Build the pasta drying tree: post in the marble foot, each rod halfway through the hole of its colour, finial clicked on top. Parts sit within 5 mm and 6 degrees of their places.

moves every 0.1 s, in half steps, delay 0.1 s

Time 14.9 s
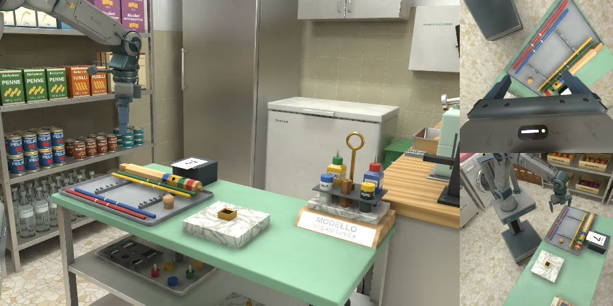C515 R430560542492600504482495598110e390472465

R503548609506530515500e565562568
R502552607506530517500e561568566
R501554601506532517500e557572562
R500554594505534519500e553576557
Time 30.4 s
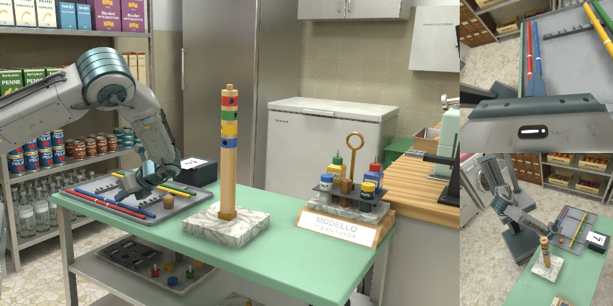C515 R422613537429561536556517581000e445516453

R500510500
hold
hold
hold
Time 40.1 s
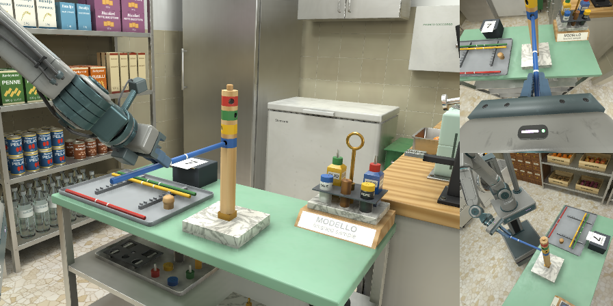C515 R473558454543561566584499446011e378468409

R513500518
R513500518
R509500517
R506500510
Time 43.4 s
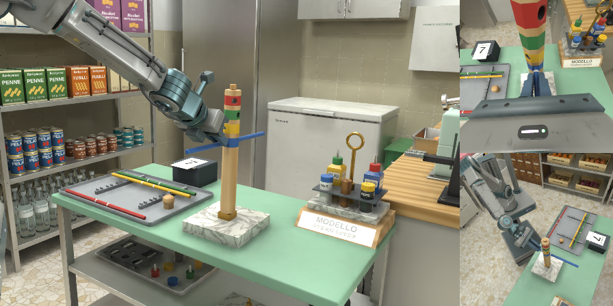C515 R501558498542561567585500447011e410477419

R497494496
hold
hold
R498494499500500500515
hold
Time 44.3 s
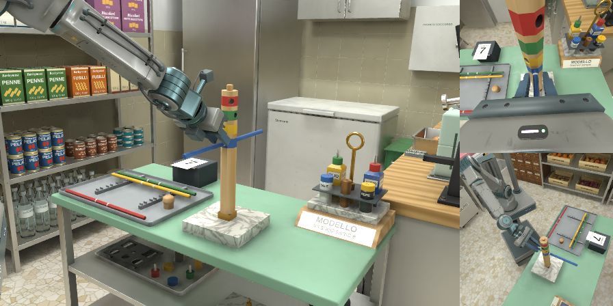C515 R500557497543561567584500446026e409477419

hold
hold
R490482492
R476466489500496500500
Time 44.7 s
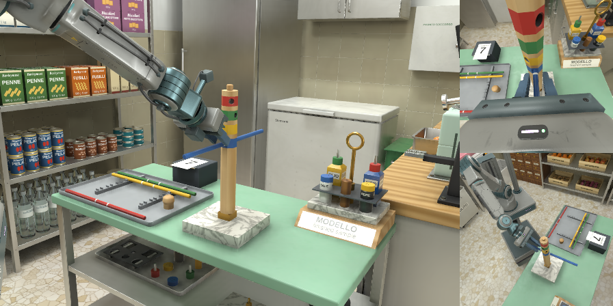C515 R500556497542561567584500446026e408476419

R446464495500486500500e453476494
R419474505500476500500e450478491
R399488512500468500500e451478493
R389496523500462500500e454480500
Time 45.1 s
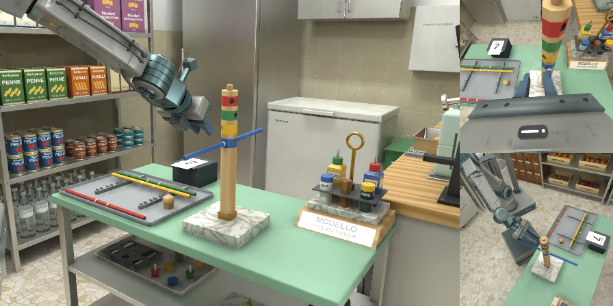C515 R487550496535561571590500457026e400472418

R393502532500460500500e467486502
R400504540500460500500e481492505
R412508552499460502500e502500505
R426510564499462502500e523508504
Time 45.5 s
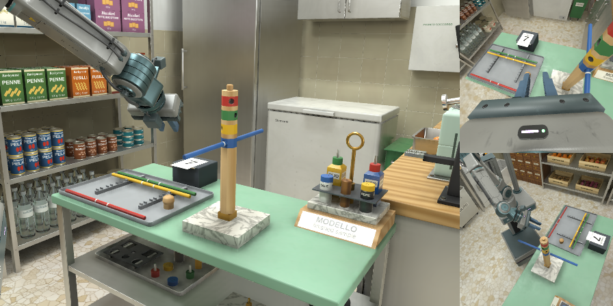C515 R465551504513561578599499484026e393469419

R441514577500462500500
R454516587500462500500
R465520595500462500500
R472524599500462500500
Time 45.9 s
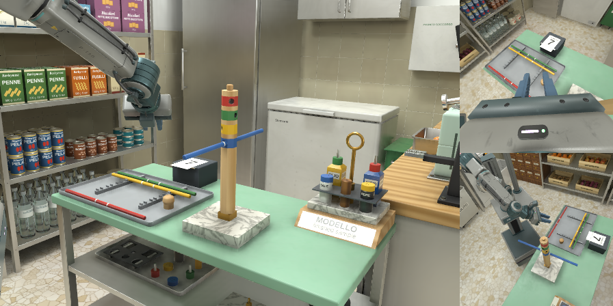C515 R453554523489561578599499515026e406474422

R476530597500462500500
R481538592500462500500
R485548585502462501500
R488556578502464501500
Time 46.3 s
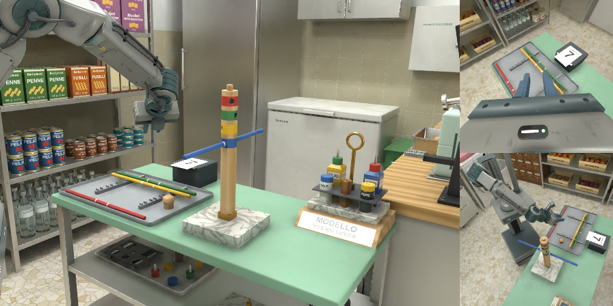C515 R448561541469561573592500539026e420483431

R491566570500464500500
R493574567500464500500
R495582562500462500500e559596579
R499586555501464498500e551602581
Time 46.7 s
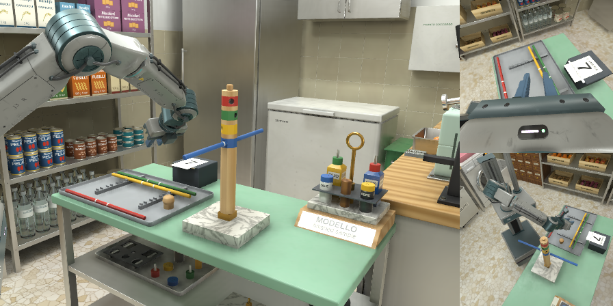C515 R446578558448561560575500566026e439504452

R499580547501468498500
R498570540500472500500
R499554531500478500500
R502538522500484500500
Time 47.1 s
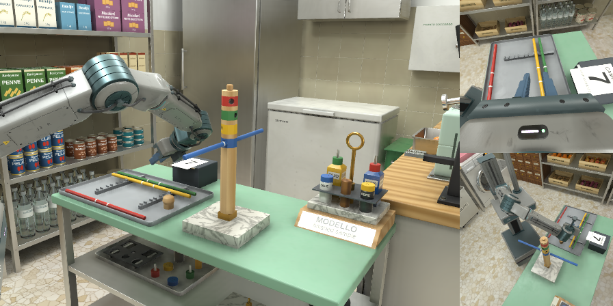C515 R446594566436561547560500580026e444523467

R501518510
hold
hold
hold
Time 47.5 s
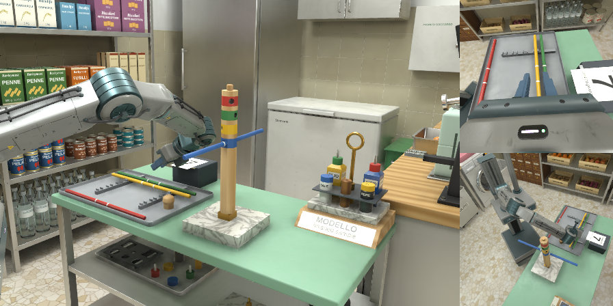C515 R446596568435561545557500582026e444526470

hold
hold
hold
R500498500
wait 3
R500522500501500498491
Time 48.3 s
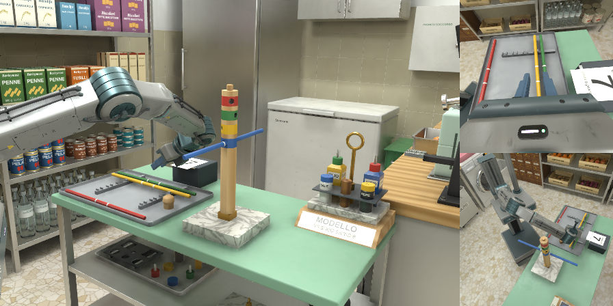C515 R446596568435561545557500582026e444526470

R500544500
R499552502498500499500
R501548503
R500536500
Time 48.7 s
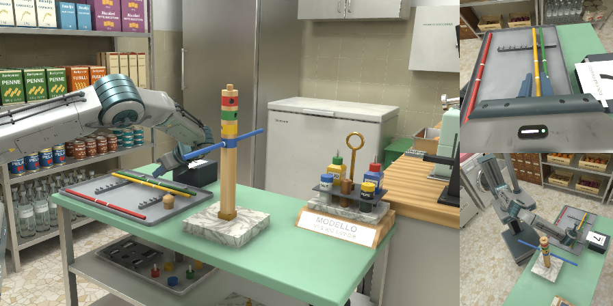C515 R446604568435561545557500582017e445529471

R501528498
R501520498
R500520500
R500520500
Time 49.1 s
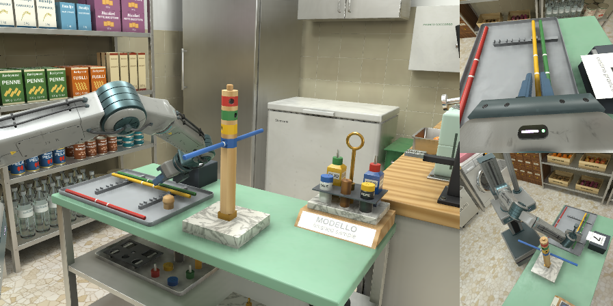C515 R446611568435562545557500582017e446534472

R500518500
R500512500
hold
hold
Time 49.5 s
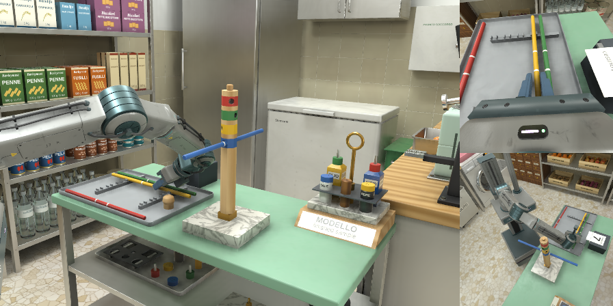C515 R446613568435562545557500582017e446536473

R500498500
R500498500500500500492
hold
hold
R500500500
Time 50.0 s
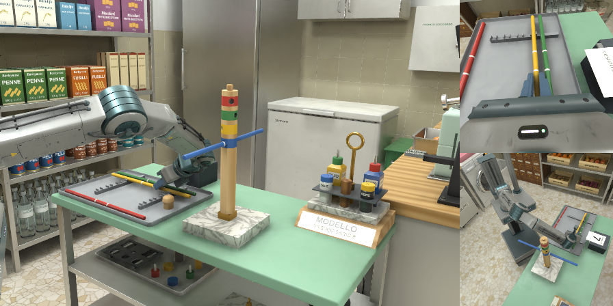C515 R446613568435562545557500582011e446535473

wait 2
R500478500500500500497
R499454497499502497500
R497436489499510493500e494436469
R495434481499518490500e489416450
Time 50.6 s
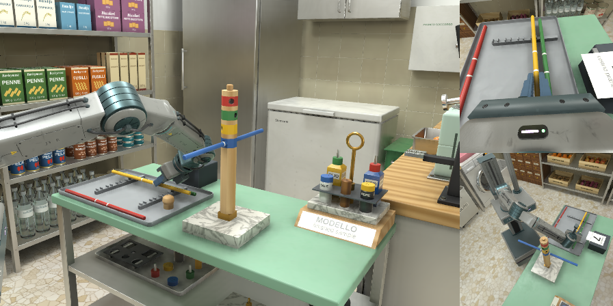C515 R446607568437563546558499581011e445528470

R495446472497526485500
R492464468496530482500
R492474466495532481500
R493474467496534482500
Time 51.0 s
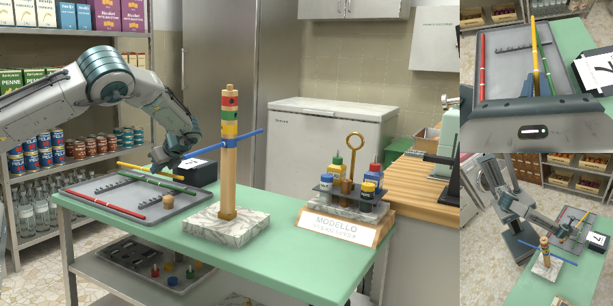C515 R445597562455570555572493569011e439508459

R494474465497534480500
R493474464496532479500
R493474464495532481500
R493472464496532482500
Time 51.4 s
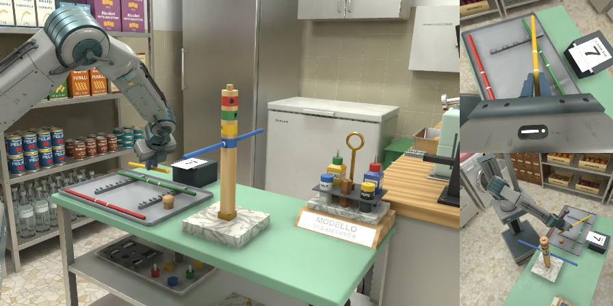C515 R443591554480577561585483549011e427491452

R495472463497534480500
R495472463496534479500
R494472462495532481500
R494472462495532481500
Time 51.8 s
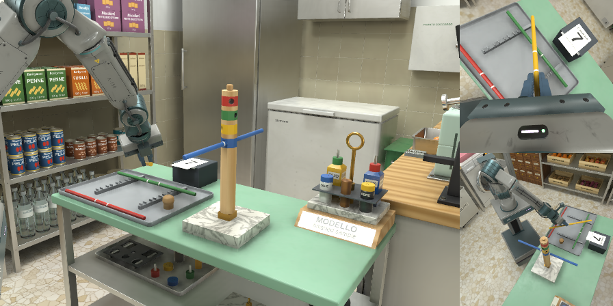C515 R442586546507579561592471528011e411478450

R495472460495534481500
R496472461496532482500
R496474466498528483500
R498478467497526485500
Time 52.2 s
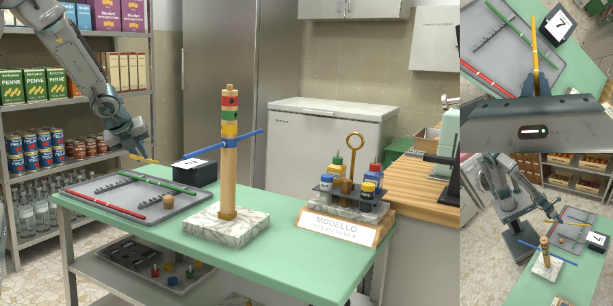C515 R442580538531578554591459507011e390469454

R498478471497524485500e419484519
R497474469498526483500e430486507
R499474461498530483500e445488497
R498474458496532482500e458490488
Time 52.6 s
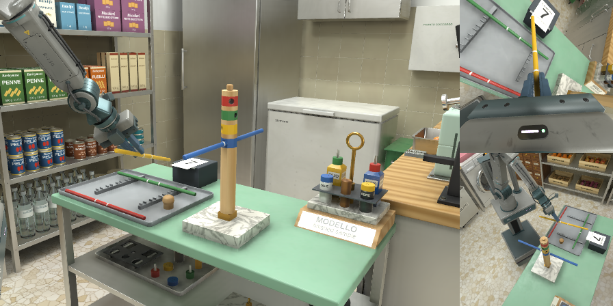C515 R441574531550574545585448491011e375465456

R499474456495532481500
R500472454495534481500
R499472453496534482500
R499470453496534482500
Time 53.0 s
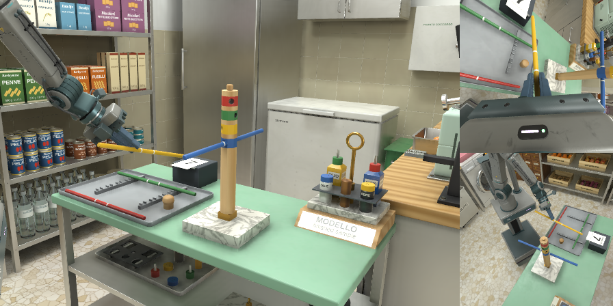C515 R441569522567568530574438475011e371464453

R501470453495534481500
R501470453496534479500
R502472451497534480500
R502470451497534480500
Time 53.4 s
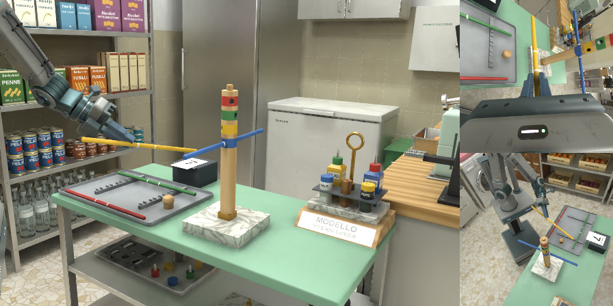C515 R441562511582556507554426460011e368464452

R503470449495534481500
R502472451495534481500
R502472451496532479500
R502474455496530482500
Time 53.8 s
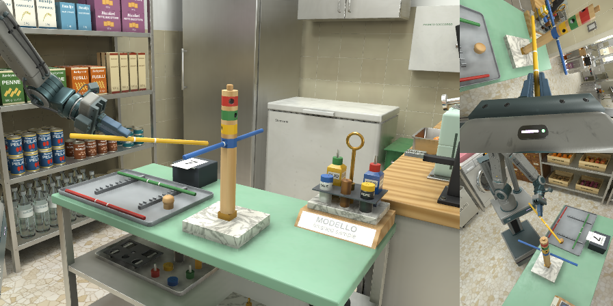C515 R441555500588544485532419451011e368464454

R502476460497528485500
R501482469498522487500
R501486478499516490500
R501492487
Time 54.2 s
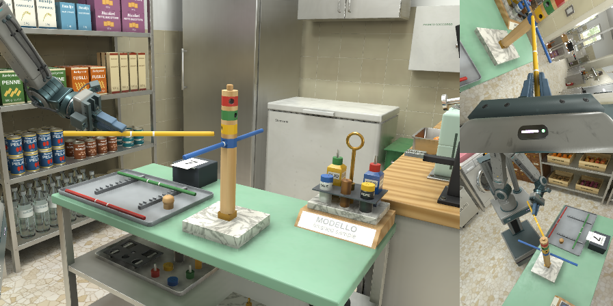C515 R442551493589535469515416449011e369465456

hold
hold
hold
hold
hold
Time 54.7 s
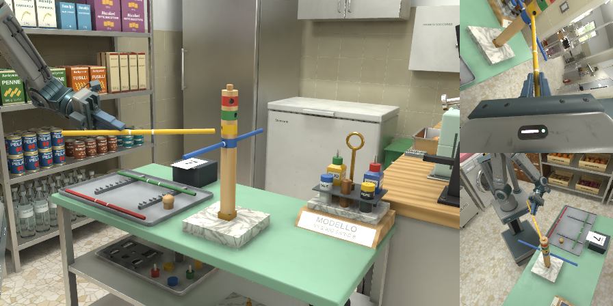C515 R442550492588533466512415449011e369465456

hold
R502502501
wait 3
R512494500501500498500
R523490499
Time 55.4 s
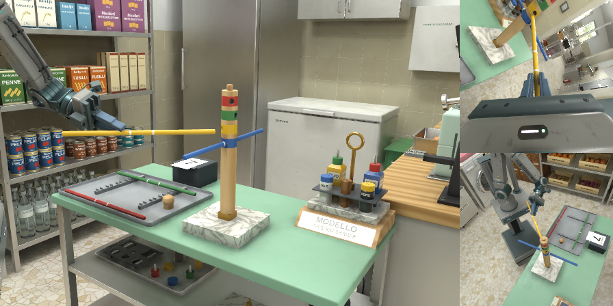C515 R442550492588533466512415449011e369465457

R528492499
R522496501
R520500504498498499500
R520500504
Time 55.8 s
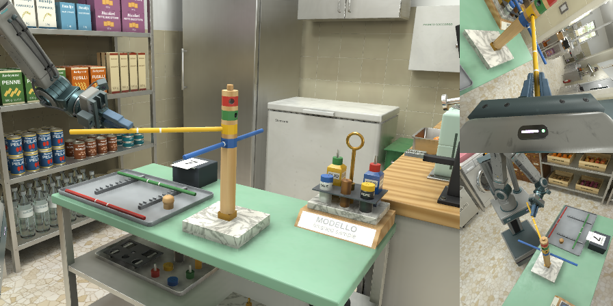C515 R447549492588532466511415448011e370465457

R520500504
R520500504
R512500502
hold
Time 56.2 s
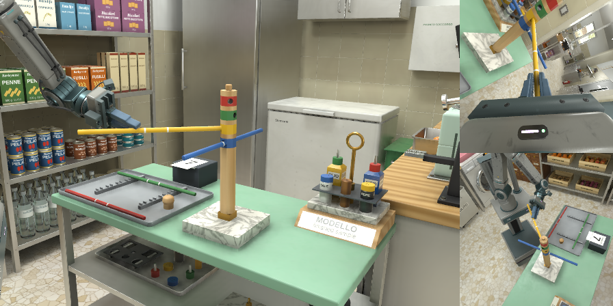C515 R452549493589532467512415449011e372466459

hold
hold
hold
hold
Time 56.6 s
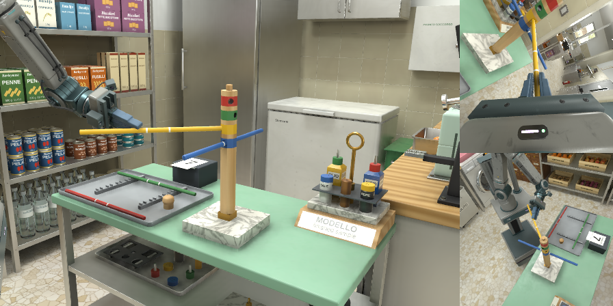C515 R452549493589532467512415449011e372466459

hold
hold
hold
R503498502
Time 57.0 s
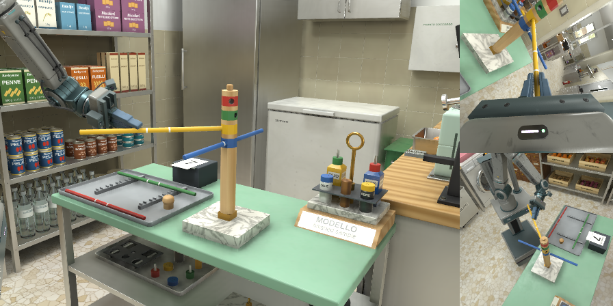C515 R452549493589532467512415449011e372466459

R519498504
R537500507
R551500510
R561498513
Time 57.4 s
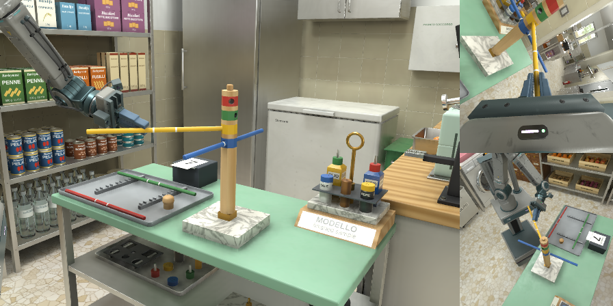C515 R458549495589532467512415449011e374467461

R567498515
R571498517
R571498517
R569496516501500498500
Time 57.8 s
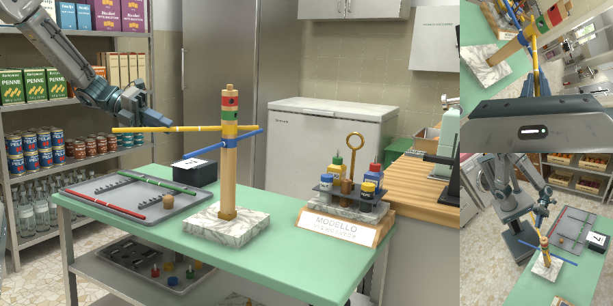C515 R473549498589532467512415449011e380470467

R570496514
R569496516
R563498514
R557498513
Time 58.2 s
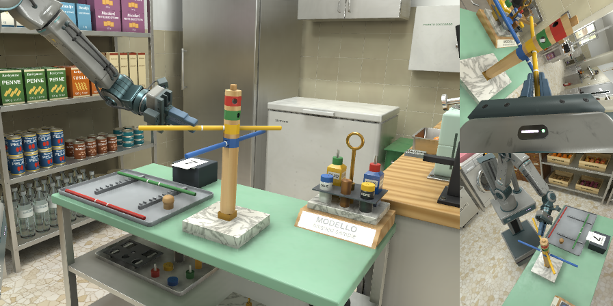C515 R487549501589532467512415449011e387474472

R545498509
R533496507
R517496503
hold
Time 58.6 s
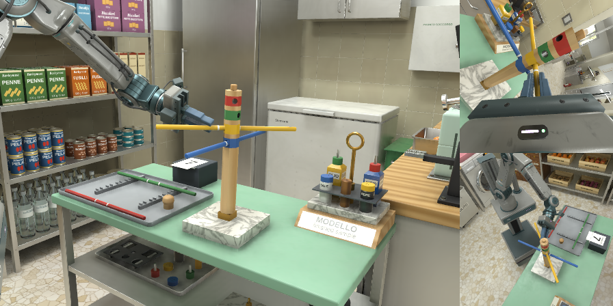C515 R495549503588533467512415449011e391476475

hold
R509498500
R513500501
R512500500
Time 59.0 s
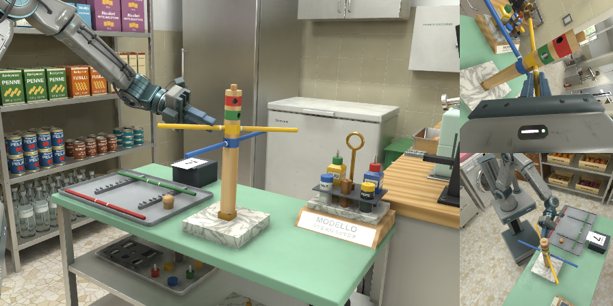C515 R496549504589533467512415448011e391477475

hold
R495500497
R490500497
hold
